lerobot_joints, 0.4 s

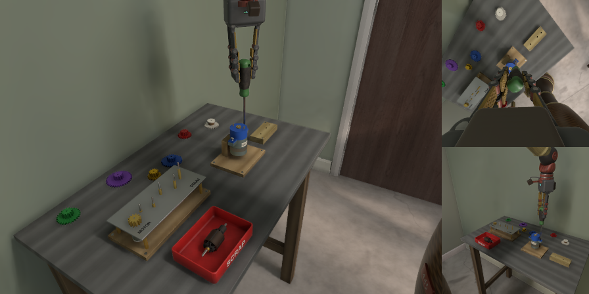R joints 32 28 24 67 0 60 28, 621 -362 262, 0 1 -100, -87 -50 0, 32. Torso joints 260. Camera 440 419 550, 26 -80 -55, -96 -29 -3
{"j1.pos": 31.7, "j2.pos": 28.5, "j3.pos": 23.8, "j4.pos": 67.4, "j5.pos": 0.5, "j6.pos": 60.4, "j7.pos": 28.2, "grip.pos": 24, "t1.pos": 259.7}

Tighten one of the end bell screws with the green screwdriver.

{"j1.pos": 31.9, "j2.pos": 28.2, "j3.pos": 24.0, "j4.pos": 67.9, "j5.pos": 0.6, "j6.pos": 59.6, "j7.pos": 82.0, "grip.pos": 0, "t1.pos": 259.6}
